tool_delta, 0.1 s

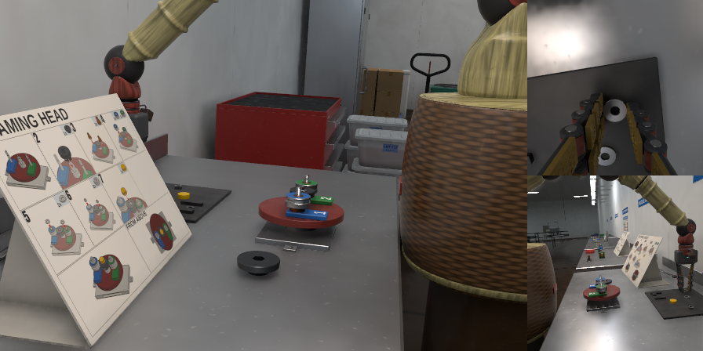R -288 341 1202, 0 100 0, -94 0 35, 26. Camera 373, 1 23 97, 100 -5 0

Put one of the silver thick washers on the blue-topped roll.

R502479477500500500491
